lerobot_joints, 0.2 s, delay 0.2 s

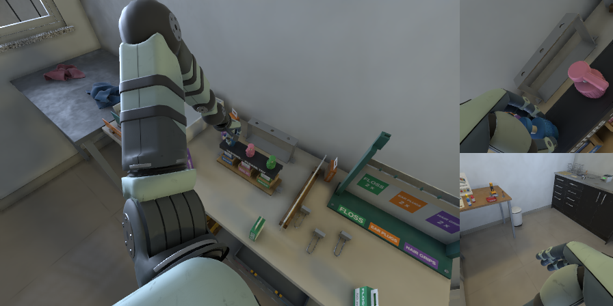R joints 167 8 18 92 83 -34 83, 466 -371 1326, 64 -26 -73, -57 -79 -21, 81, tips 13 -10 103, 18 89 104, 3 90 105, -11 90 102. L joints 155 45 -39 113 -5 9 -36, 386 520 948, -6 -1 -100, -92 -38 6, 24, tips 13 -21 104, 18 -57 105, 3 -58 105, -10 -52 102. Torso joints 788. Base. Head 58 50. Camera 92 68 1516, 34 54 -77, 85 -53 0
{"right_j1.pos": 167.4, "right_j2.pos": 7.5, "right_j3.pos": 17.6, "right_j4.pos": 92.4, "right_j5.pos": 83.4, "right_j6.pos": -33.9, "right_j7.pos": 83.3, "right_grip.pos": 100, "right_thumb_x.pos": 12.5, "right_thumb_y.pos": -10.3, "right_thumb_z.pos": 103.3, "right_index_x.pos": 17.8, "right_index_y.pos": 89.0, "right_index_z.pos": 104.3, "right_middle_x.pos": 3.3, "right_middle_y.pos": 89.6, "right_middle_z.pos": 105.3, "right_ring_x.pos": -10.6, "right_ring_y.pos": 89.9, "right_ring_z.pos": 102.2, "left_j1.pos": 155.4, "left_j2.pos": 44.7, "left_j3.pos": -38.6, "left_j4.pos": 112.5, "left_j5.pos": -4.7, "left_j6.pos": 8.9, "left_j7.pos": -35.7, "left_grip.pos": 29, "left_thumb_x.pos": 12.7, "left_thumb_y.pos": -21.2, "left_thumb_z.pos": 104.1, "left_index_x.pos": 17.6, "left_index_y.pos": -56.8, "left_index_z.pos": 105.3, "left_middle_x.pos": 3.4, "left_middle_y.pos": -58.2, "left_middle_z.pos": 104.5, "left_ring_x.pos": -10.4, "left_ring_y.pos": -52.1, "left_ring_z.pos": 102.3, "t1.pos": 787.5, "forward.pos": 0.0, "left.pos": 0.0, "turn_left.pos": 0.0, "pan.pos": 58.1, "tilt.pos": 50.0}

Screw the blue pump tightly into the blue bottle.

{"right_j1.pos": 167.2, "right_j2.pos": 7.5, "right_j3.pos": 17.6, "right_j4.pos": 92.3, "right_j5.pos": 83.4, "right_j6.pos": -33.9, "right_j7.pos": 83.3, "right_grip.pos": 100, "right_thumb_x.pos": 12.5, "right_thumb_y.pos": -10.3, "right_thumb_z.pos": 103.3, "right_index_x.pos": 17.8, "right_index_y.pos": 89.0, "right_index_z.pos": 104.3, "right_middle_x.pos": 3.3, "right_middle_y.pos": 89.6, "right_middle_z.pos": 105.3, "right_ring_x.pos": -10.6, "right_ring_y.pos": 89.9, "right_ring_z.pos": 102.2, "left_j1.pos": 148.6, "left_j2.pos": 50.4, "left_j3.pos": -44.1, "left_j4.pos": 93.8, "left_j5.pos": -31.2, "left_j6.pos": -26.0, "left_j7.pos": -76.4, "left_grip.pos": 10, "left_thumb_x.pos": 13.7, "left_thumb_y.pos": -41.2, "left_thumb_z.pos": 98.1, "left_index_x.pos": 17.4, "left_index_y.pos": -46.0, "left_index_z.pos": 102.4, "left_middle_x.pos": 4.1, "left_middle_y.pos": -50.2, "left_middle_z.pos": 101.9, "left_ring_x.pos": -10.5, "left_ring_y.pos": -52.3, "left_ring_z.pos": 102.3, "t1.pos": 787.7, "forward.pos": -0.1, "left.pos": -0.1, "turn_left.pos": 0.0, "pan.pos": 58.0, "tilt.pos": 50.0}
